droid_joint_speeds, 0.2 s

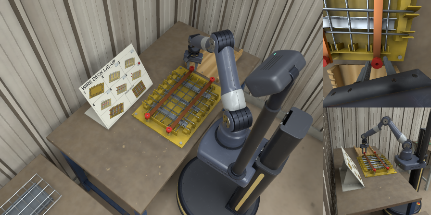R joints 34 53 71 0 56 -143, 502 -303 914, 0 0 -100, 95 32 0, 38. Torso joints 551. Base. Camera -95 801 2220, 35 -46 -81, -80 -61 0

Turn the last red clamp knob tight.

[0.00, 0.00, 0.00, 0.00, 0.01, -0.57, 0.99, 0.000, 0.000, 0.000, 0.00]
